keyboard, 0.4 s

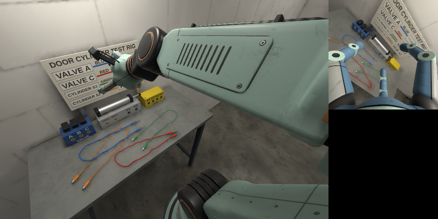R -164 229 398, -64 53 56, 56 -19 81, 90, tips 0 -59 146, 44 25 147, -44 25 147. Base. Camera 704, 0 68 73, 100 0 0

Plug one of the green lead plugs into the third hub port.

> a37 f39 s21 i5 q20 l14 x35 thumb 0 12 -2 index -14 -8 -14 middle 14 -8 -14
